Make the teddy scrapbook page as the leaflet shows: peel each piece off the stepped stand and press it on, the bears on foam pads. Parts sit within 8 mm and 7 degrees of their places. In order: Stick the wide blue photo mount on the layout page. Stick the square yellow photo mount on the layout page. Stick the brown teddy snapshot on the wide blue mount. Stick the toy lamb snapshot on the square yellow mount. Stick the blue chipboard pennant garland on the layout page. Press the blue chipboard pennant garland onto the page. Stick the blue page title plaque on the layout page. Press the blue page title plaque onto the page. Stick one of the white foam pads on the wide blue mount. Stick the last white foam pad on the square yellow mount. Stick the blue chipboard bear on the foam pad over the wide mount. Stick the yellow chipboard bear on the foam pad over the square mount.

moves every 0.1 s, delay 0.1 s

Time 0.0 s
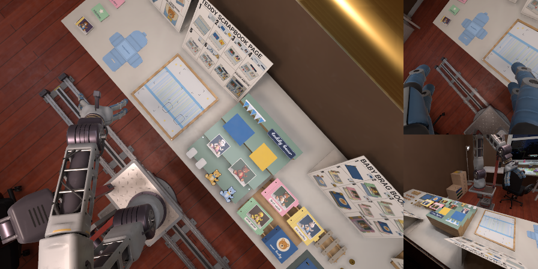C586 R405708293480582553596528493126t518426647i518574647m482574647r482426647e434614177

hold
R500498500
R499493499e496493498
R498485498e492484497
R497478498e488478496
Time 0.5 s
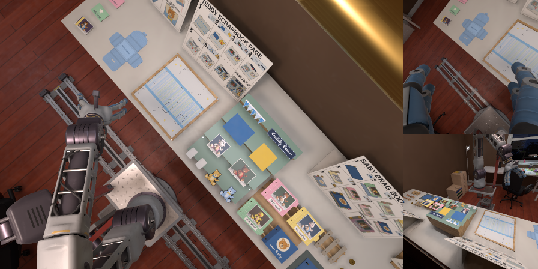C586 R405706292480582553596528493126t518426647i518574647m482574647r482426647e434613177

R499474499e487478495
R499475499e487478495
R499478499e486478497
R499480499e486478498
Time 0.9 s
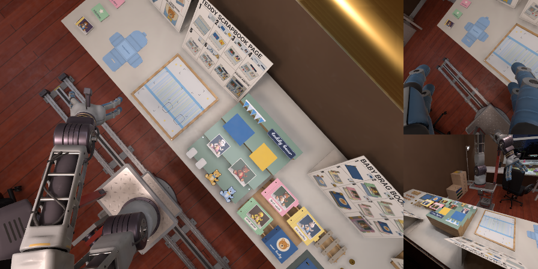C586 R404695292480582553596528493126t518426647i518574647m482574647r482426647e427602175

R500480499e485478498
R500479500e485478498
R500479500e485478499
R501479500e484479499
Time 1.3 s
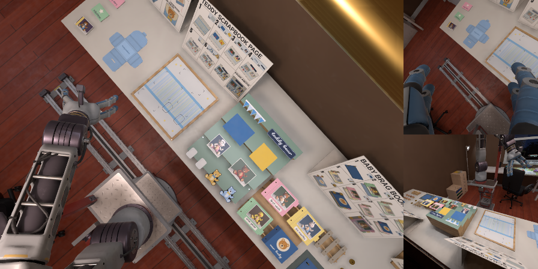C586 R404687291480582553596528493126t518426647i518574647m482574647r482426647e423595174

R501480500e484479500
R501479501e484479501
R502482502e484480503
R504488503e486483506
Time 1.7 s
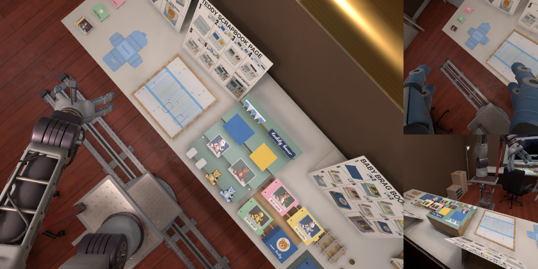C586 R404677292479582553596528494126t518426647i518574647m482574647r482426647e414584174

R504496503
hold
R501500501
hold
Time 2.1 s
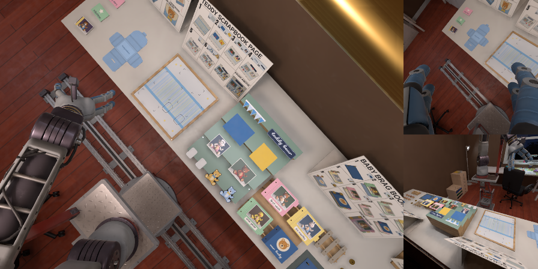C586 R406676293480582553596528493126t518426647i518574647m482574647r482426647e413582176

hold
B500502500
B500511500
B500524500
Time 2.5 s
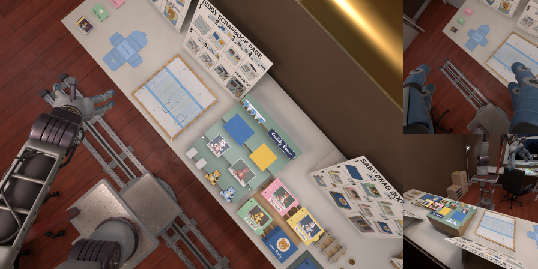C586 R405676293480582553596528493126t518426647i518574647m482574647r482426647e413581176

B500533500
B500530500
B500516500
hold
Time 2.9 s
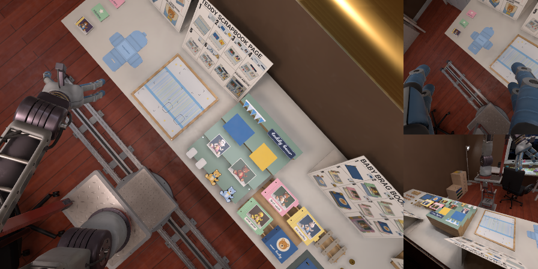C586 R397676302480582553596528493126t518426647i518574647m482574647r482426647e405581185

hold
hold
hold
hold
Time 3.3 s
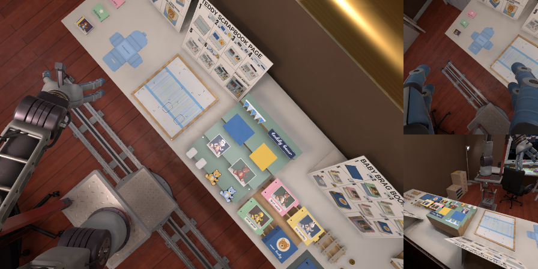C586 R397676302480582553596528493126t518426647i518574647m482574647r482426647e405581185

hold
R507504499501499497500t500503500i500497500m500497500r500503500
R515509498502498493500t500506500i500494500m500494500r500506500
R520512497502498491500t500509500i500491500m500491500r500509500
R521513497502498490500t500510500i500490500m500490500r500510500
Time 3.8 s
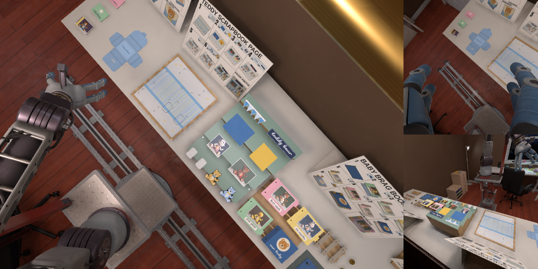C586 R401678301484583554597522496122t518431647i518569647m482569647r482431647e405581185

R523515496502497489500t500509500i500489500m500489500r500511500
R525516495501496488500t500507500i500489500m500489500r500511500
R528517495501496487500t500506500i500489500m500489500r500511500
R530518495502496486500t500505500i500489500m500489500r500511500
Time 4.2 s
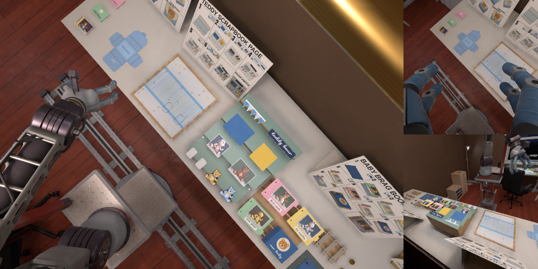C586 R412685300495583555600506501098t518442647i518556647m482556647r482444647e406582187

R532520493502495486500t500506500i500489500m500489500r500511500
R533520492501495486500t500507500i500489500m500489500r500511500
R535521492500494486500t500508500i500489500m500489500r500511500
R536522491500493485500t500509500i500489500m500489500r500511500
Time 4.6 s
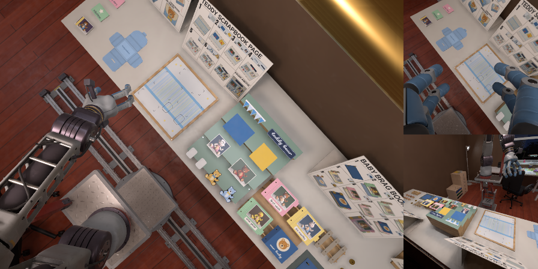C586 R426693297507582557599486508077t518450647i518543647m482543647r482457647e407582190

R538524489500493485500t500509500i500488500m500488500r500512500
R538524489499493486500t500509500i500488500m500488500r500512500
R539525488499493487500t500509500i500488500m500488500r500512500
R539525487499493488500t500509500i500488500m500488500r500512500
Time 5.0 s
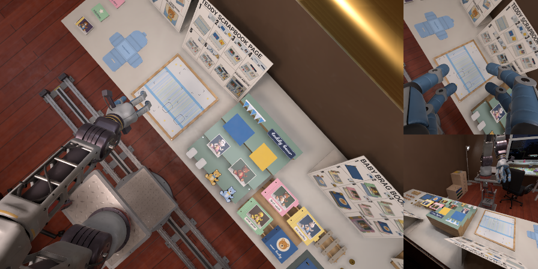C586 R439701293517580557593468517056t518460647i518531647m482531647r482469647e410583195

R538525486499492489500t500510500i500494500m500494500r500506500
R538525487499492489500t500511500i500495500m500495500r500505500
R538525487499492490500t500511499
R537525486499492491500t500503499i500494498m500494498r500506498
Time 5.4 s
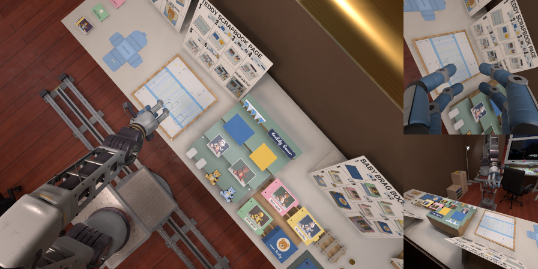C586 R457713287524577559583452529031t518474647i518520647m482520647r482480647e420587205

R536526486499492492500t500508497i500486495m500486495r500514495
R534526486500493492500t500502500i500501500m500501500r500499500
R534527486501493493500t500502500i500499500m500499500r500501500
R534528484501492494500t500506499i500495498m500495498r500505498
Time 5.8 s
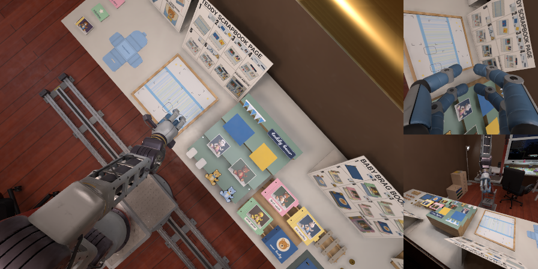C586 R472725281526575561573443539018t518480645i518514645m482514645r482486645e435593213

R534528484502492495500t500501501i500504501m500504501r500496501
R533528485503493496500
R533529485504493496500
R533530485505493496500
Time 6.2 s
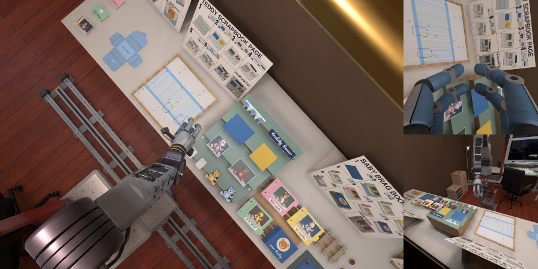C586 R485735276524572565565438544018t518482646i518516646m482516646r482484646e449600216

R532531484507492496500
R532531484508492496500
R532531484509493496500
R531531485510493495500
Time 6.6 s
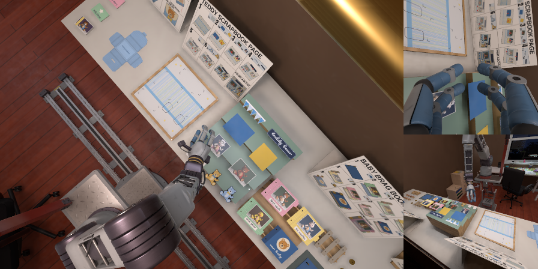C586 R499748269520564574556430545022t518481647i518519646m482519646r482481646e472615214

R530532487511493494500
R529531489511494494500
R526528492510495494500
R523525495509496495500
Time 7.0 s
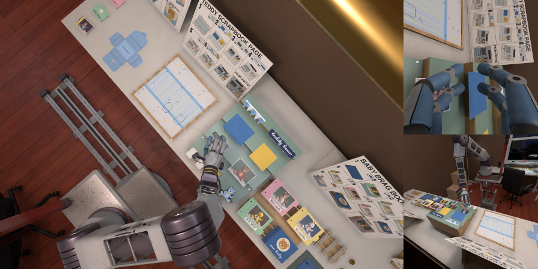C586 R511761264517551585545420539022t518481647i518519646m482519646r482481646e491635207

R518521500506497496500
R514516503504498497500
R507508503
R503503501
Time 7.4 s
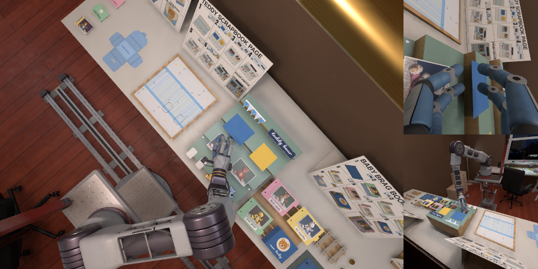C586 R520770263515541590538413533022t518481647i518519646m482519646r482481646e500651203

hold
hold
R506503507499500499500
R512505514
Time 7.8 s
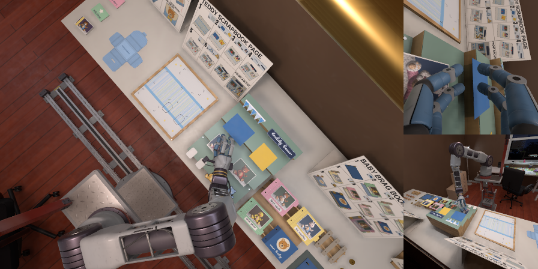C586 R520770264515541590538413533022t518481647i518519646m482519646r482481646e500651204

R514505516
R512502512
R507501507
R503500502
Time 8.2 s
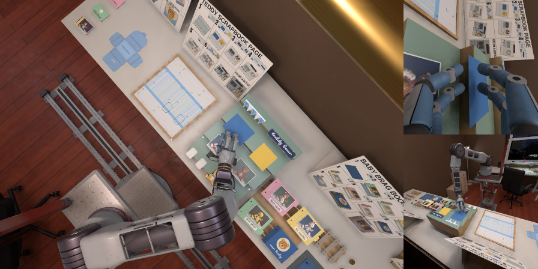C586 R525772269516541590537413534022t518481647i518519646m482519646r482481646e500653207

R501500500500501500500
hold
hold
Rt500502500i500499500m500499500r500501500
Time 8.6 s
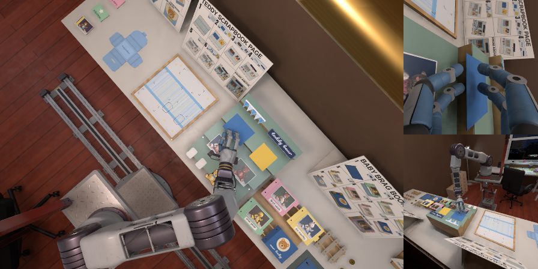C586 R526772270516541590537413533022t518481647i518519646m482519646r482481646e499653207

Rt500505500i500495500m500495500r500505500
Rt500505500
Rt500505500i500495500m500495500r500505500
Rt500505500i500495500m500495500r500505500
Rt500505500i500495500m500495500r500505500
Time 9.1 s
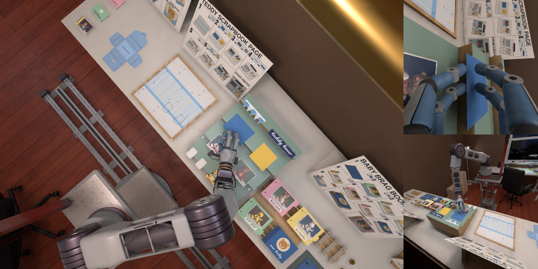C586 R526772270516541590537413533010t518488647i518513647m482513647r482487647e499653207

Rt500505500i500495500m500495500r500505500
Rt500505500i500495500m500495500r500505500
Rt500505500i500495500m500495500r500505500
Rt500502500i500497500m500497500r500503500
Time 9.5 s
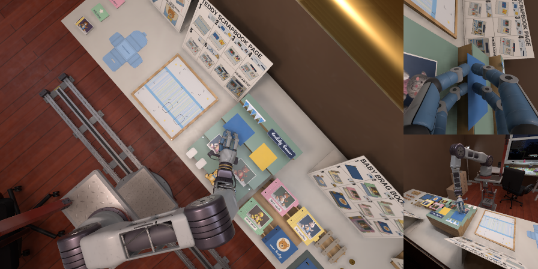C586 R526772270516541590537413533000t518494647i518508647m482509647r482491647e499653207

R499499500t500503498i500495497m500494497r500506497
R499491499i500496497m500495497r500505497
R498481498500499500500
R497470498
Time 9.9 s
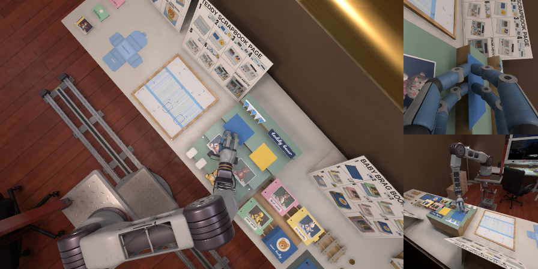C586 R526768269516541590537413533000t518494646i518507646m482507646r482493646e498650207

R496463500t500502499
R490467506
R482476513499500501500
R472487524
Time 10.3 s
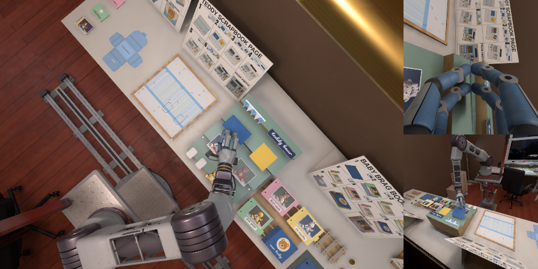C586 R521755272516542589537414534000t518494646i518507646m482507646r482493646e492637208

R464495531499501501500
R461500535499501501500
R459500535499501501500
R459501535499500502500
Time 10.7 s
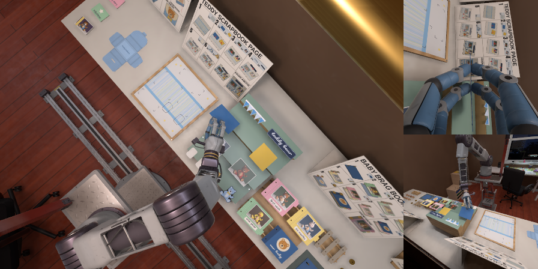C586 R508754284516543589539415535000t518494646i518507646m482507646r482493646e485634218

R459502534499500502500
R459505533
R458508533499501501500
R459512532
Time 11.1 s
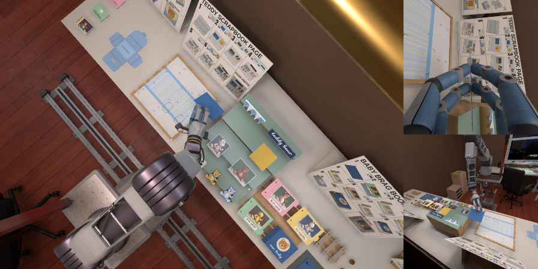C586 R490755299515545588541416536000t518494646i518507646m482507646r482493646e475633234

R459515530499501501500
R459518529498500502500
R458519529
R459519528499501501500
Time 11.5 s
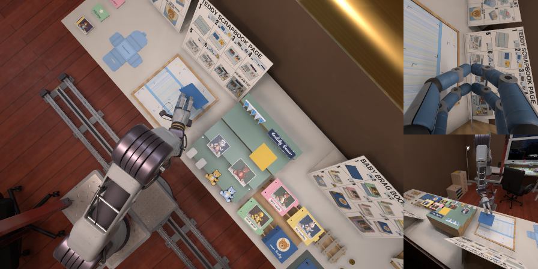C586 R473762312515547587543418537000t518494646i518507646m482507646r482493646e462638249

R459520528499501501500
R459519528499501502500
R459520528
R461520526499500501500
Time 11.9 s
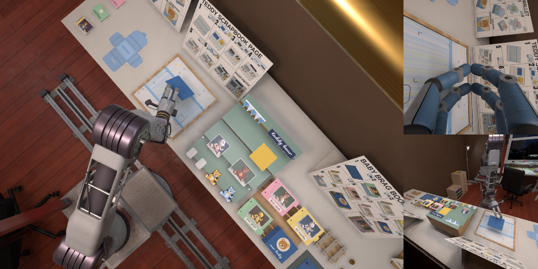C586 R454771326515548586546419537000t518494646i518507646m482507646r482493646e443647266

R464522524498500501500
R474523518
R484525511
R494521504
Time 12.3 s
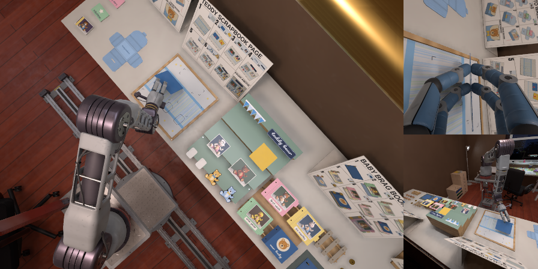C586 R442781334515550585547420539000t518494646i518507646m482507646r482493646e432656273

R497515501
R500508500
hold
hold
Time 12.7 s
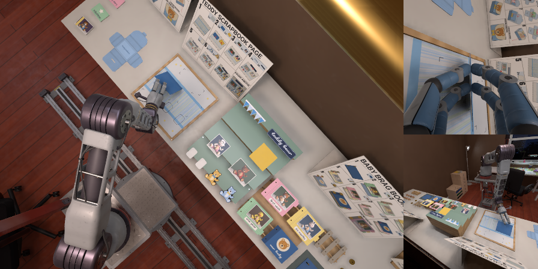C586 R442785334514550585547420539000t518494646i518507646m482507646r482493646e432660274

hold
R500500501496501506500t500500499i500499499m500499499r500501499
R501501502492501511500t500491501i500508501m500508501r500492501
R503500504491500512500t500482501i500518501m500518501r500481501
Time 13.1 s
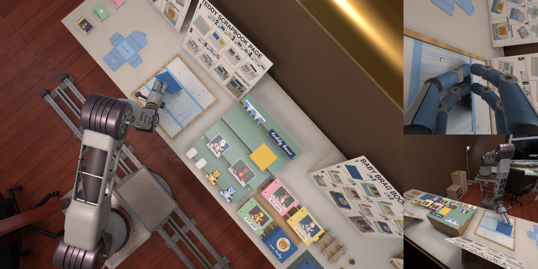C586 R442785334512554584551424541000t518493646i518507646m482507646r482493646e432659274

R505499505490499512500t500479501i500521501m500521501r500479501
R505500504490500512500r500481500
R505502504490500512500r500486500
R503505502490499511500
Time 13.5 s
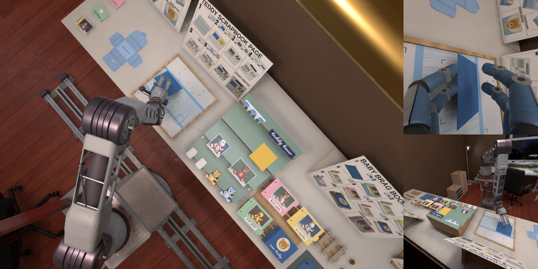C586 R443786336502565576563441550039t518472647i518527647m482527647r482472647e436653271

R503506501491499511500
R501507500491500510500
R500508500491500510500r500500499
R500508500492500510500r500501500
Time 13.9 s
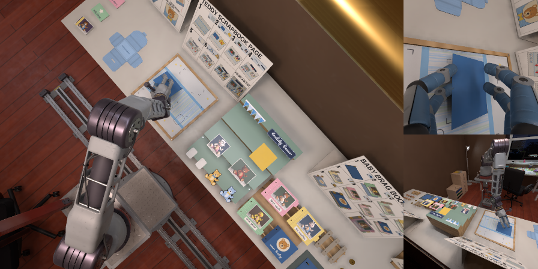C586 R444789336491574566571458557042t518471647i518529647m482529647r482466647e440652269

R500508499492500510500r500502500
R499507499492500509500r500503500
R499506500493500508500r500504500
R499505500494500508500r500504500
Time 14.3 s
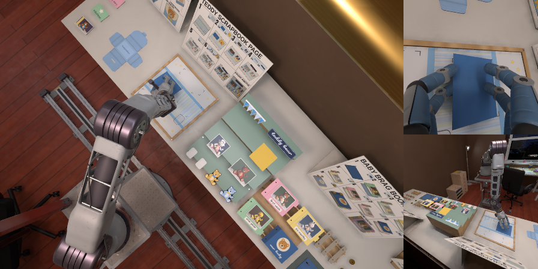C586 R443792335479580557576476561042t518471647i518529647m482529647r482468646e444655268

R499503499494500507500
R500501499r500502500
Rr500502500
hold
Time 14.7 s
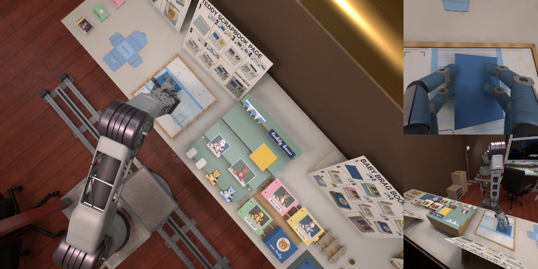C586 R443793335475581553577484562042t518471647i518529647m482529647r482471646e445656268

hold
hold
hold
R500500500500499501500r500499501
R501499501499499502500
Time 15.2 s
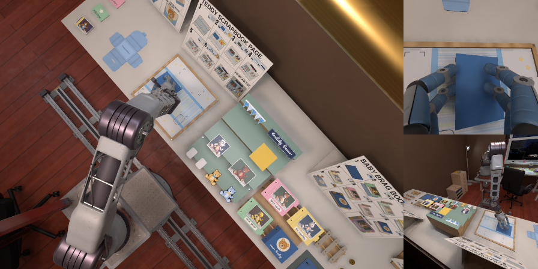C586 R443793335474581553577484562042t518471647i518529647m482529647r482472646e445656268

R502501501496500505500
R501502501493500508500
R502502500494500506500
Rr500501499
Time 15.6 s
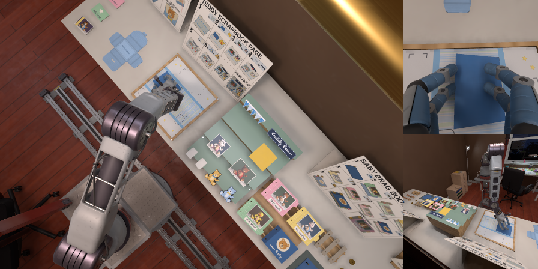C586 R444793336468582548577493563042t518471647i518529647m482529646r482470648e447657268

R500503499
hold
Rt500498500i500501500m500501501
R499503498498500503500t500495500i500505500m500506501r500498498
R498504498496500506500t500492500i500508500m500511501r500493498
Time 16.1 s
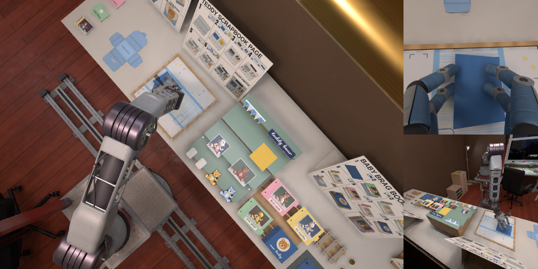C586 R444793336468582548577494563043t518471647i518529647m482529646r482469647e447658268

R497506496493501508500t500492500i500508500m500513501r500491498
R496507495492501508500m500514501r500491499
R497505497495500506500m500506500r500496500
R499506499497500504500m500502501r500500501
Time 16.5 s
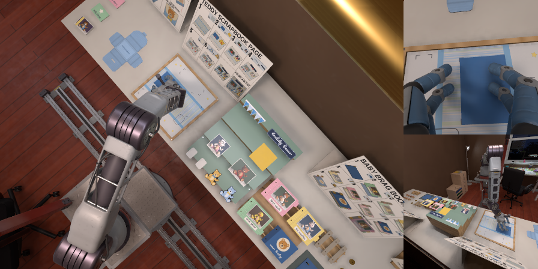C586 R443794335461582542578504563059t518462647i518537647m482539646r482461646e448660268

hold
hold
R497501497m500501502
R496495496
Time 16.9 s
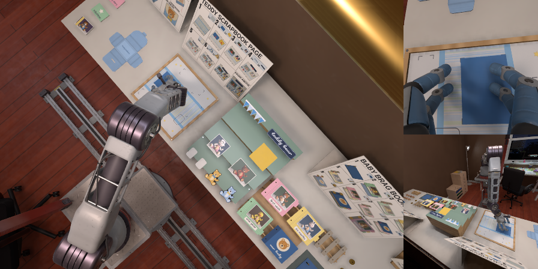C586 R443794335459582541578507563061t518461647i518538647m482540646r482461646e449660268

R491495493
R488499491m500498500
R490505493m500498499
R496509497
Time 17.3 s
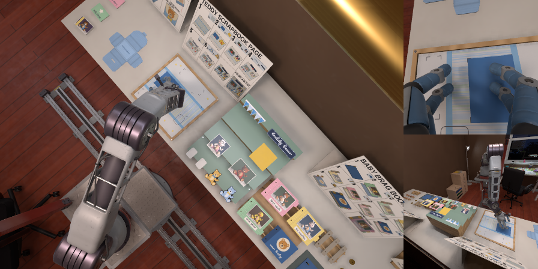C586 R439793332459582540578509562061t518461647i518538647m482540647r482461646e448658268

R499509500
R499509499m500499501
R499509498
R498506497499500501500
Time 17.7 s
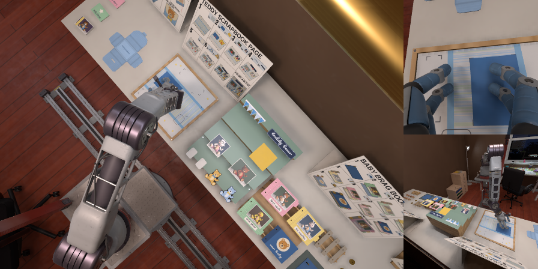C586 R439794332460582541578507563061t518461647i518538647m482538645r482461646e447659268

R497494497502500498500
R497483497504500495500m500501502
R498483499m500500501
R499492499501500499500
